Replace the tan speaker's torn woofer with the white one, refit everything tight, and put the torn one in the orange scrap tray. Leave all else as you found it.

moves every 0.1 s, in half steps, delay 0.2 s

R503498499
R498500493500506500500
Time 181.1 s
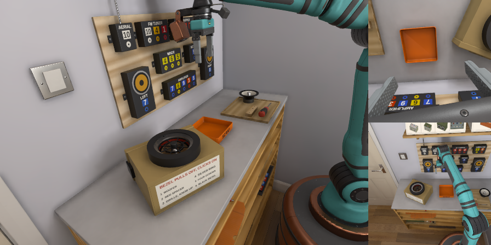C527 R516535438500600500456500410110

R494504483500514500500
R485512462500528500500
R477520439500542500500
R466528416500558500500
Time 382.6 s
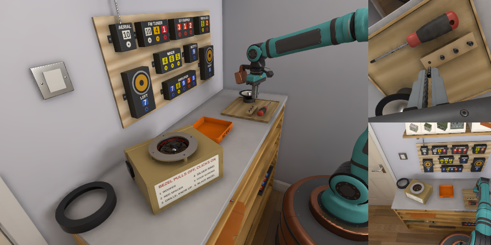C527 R586603499500600500423500436008

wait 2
R501508498
R501518498
R501526498
R503526499
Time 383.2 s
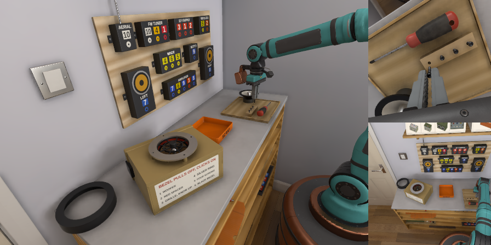C527 R586603499500600500423500436008

R503524499
R503520499500502500500
hold
R501506498
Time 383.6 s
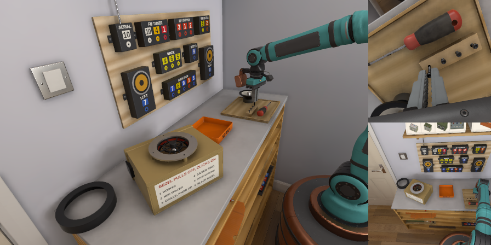C527 R586608499500600500423500436008

hold
hold
hold
R501504498
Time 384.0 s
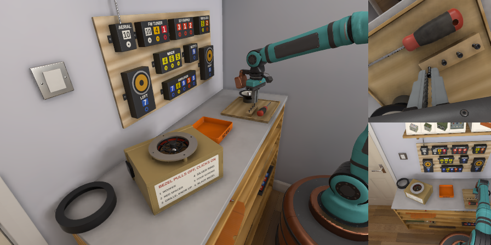C527 R586609499500600500422500437008

R501510498
R501516498
R501516498
R501512498
hold
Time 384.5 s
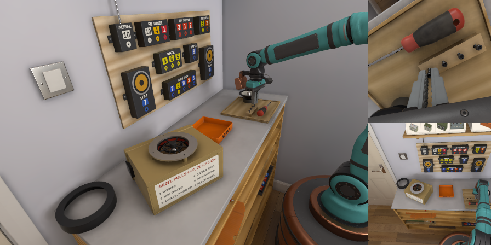C527 R586611499500600500422500437008

hold
hold
hold
R503498499500500500511
hold
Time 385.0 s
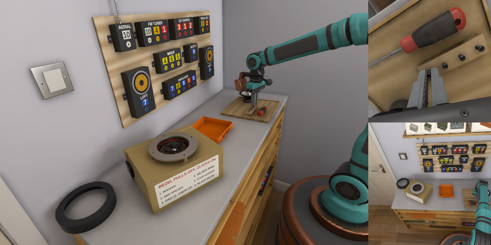C527 R586613499500600500422500437008

hold
hold
hold
hold
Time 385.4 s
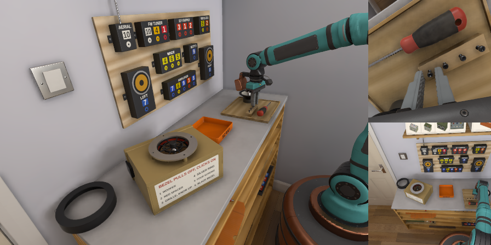C527 R586613499500600500422500437019

hold
hold
R501482498
R497466497
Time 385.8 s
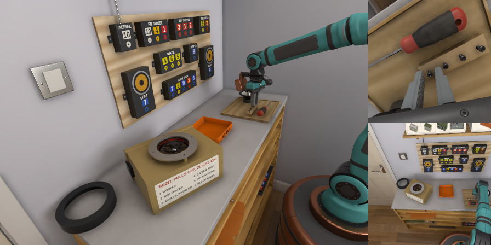C527 R586613499500600500422500437019

R489454485500496500500
R478452470500494500516
R455454444500488500500
R436458421500484500500
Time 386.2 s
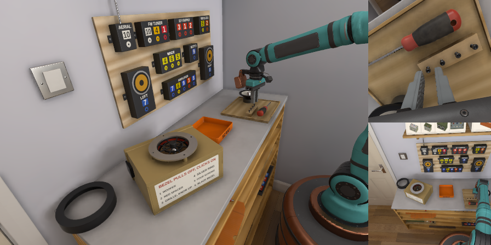C527 R584607497500600500423500436020

R420462402500478500500
R413466393500478500500
R409468387499476502500
R408468384499476502500
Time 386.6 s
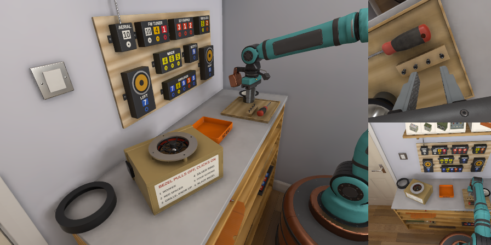C527 R575602486501600500429501430035

R408468384499476502500
R408468384499476502500
R407470386497476501500
R405470385497476501500
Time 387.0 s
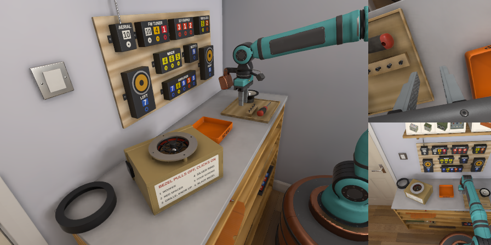C527 R560597468500600501439501421035

R405470385497476501500
R406470384500476500500
R408468384500476500500
R408468384499476502500
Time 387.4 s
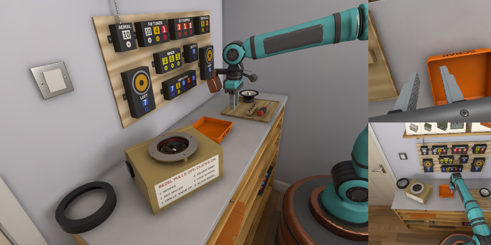C527 R545592450500600500450501413035

R407470386497476501500
R407470386497478501500
R407470386497476501500
R405470385497476501500
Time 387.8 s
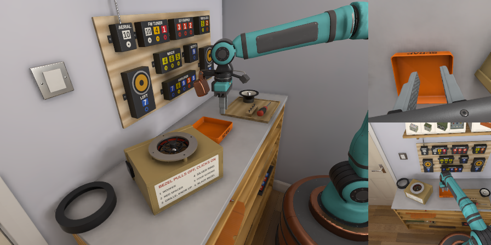C527 R531587432500600501462501408035

R405470385499476502500
R405470385500476500500
R407472386500476500500
R407474386498476499500
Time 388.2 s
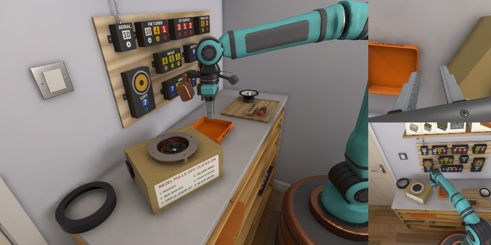C527 R516583414500600501474501403035

R405480385497476501500
R407484386497476501500
R408490389497478501500
R414492395499478502500
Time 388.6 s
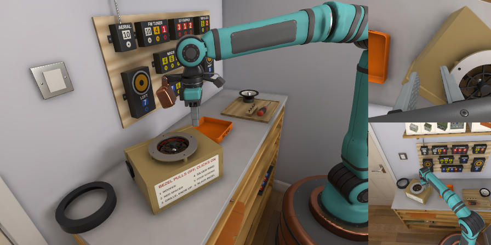C527 R499579394500600501489501401035

R430496415500482500500
R448496435500486500500
R470496460
hold
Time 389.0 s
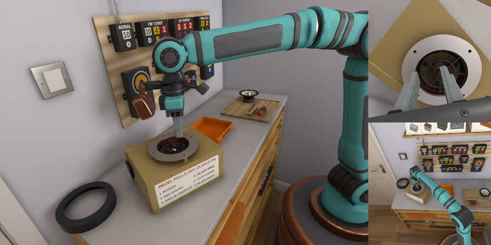C527 R487579380500600501499501400035

hold
hold
hold
hold
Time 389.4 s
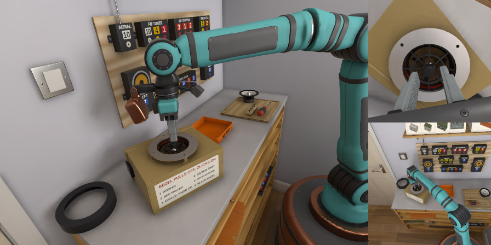C527 R484578377500600501501501400035

hold
hold
R505496504
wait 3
R502498501
hold
hold
R497502503
R490510503
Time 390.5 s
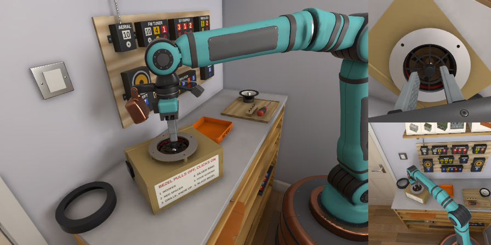C527 R485578377500600500501500400035

R490522505
R492532503
R497536501
R502534501
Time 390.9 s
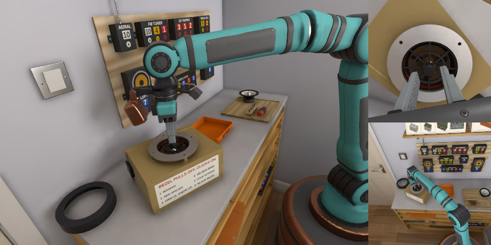C527 R483581377500600500501500400035

R502524501
hold
hold
hold
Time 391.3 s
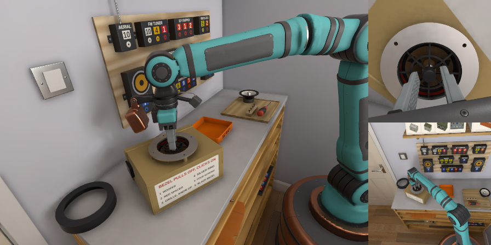C527 R483586377500600501501500400035

R504498501499500502496
hold
R504496501500500500496
R502496501500500500496
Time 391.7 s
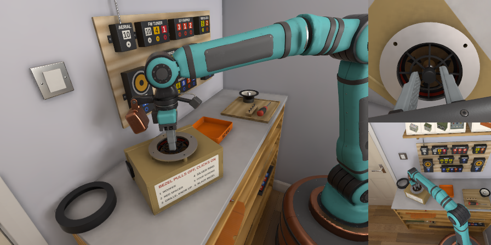C527 R483586377500600500501500400031

R502498501500500500496
R502498501500500500496
R502498501500500500496
R502496501500500500496
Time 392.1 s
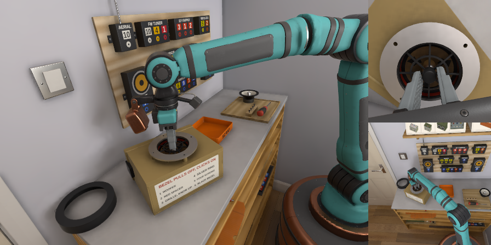C527 R483586377500600500501500400023

R502496501500500500496
hold
R504496501500500500496
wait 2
R502486501
R502476501
R496468499
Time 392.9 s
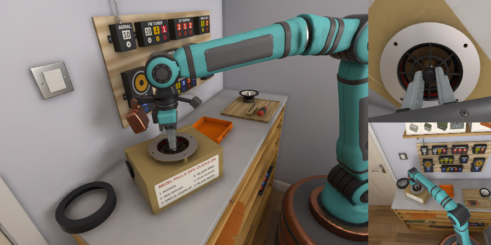C527 R483586377500600500501500400020

R489466496
R472468489
R455470482
R437474475
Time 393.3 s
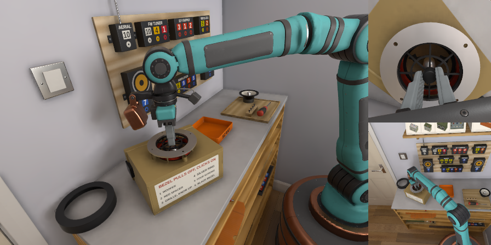C527 R482583377500600500501500400020

R421476471
R412480468
R408482466
R406482465
